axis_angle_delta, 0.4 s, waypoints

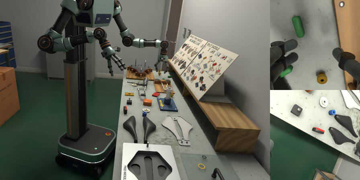R 380 -301 208, 55 -11 -83, 68 -51 52, 126, tips 0 -75 146, 12 74 147, -12 74 147. L 531 330 73, 0 0 -100, -100 -4 0, 53, tips 0 36 146, 12 -34 147, -12 -34 147. Base. Camera 824 -1355 557, -27 89 -38, 94 33 9

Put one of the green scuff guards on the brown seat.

right position: 0.0 0.0 0.0; index: 0.0 0.0 0.0; middle: 0.0 0.0 0.0
left position: 1.7 -1.0 0.7; rotation: 0.00 -0.01 -1.00 35.1; gripper: 5.3; thumb: 0.0 0.0 0.0; index: 0.0 0.0 0.0; middle: 0.0 0.0 0.0
base: 0.0 0.0 0.0
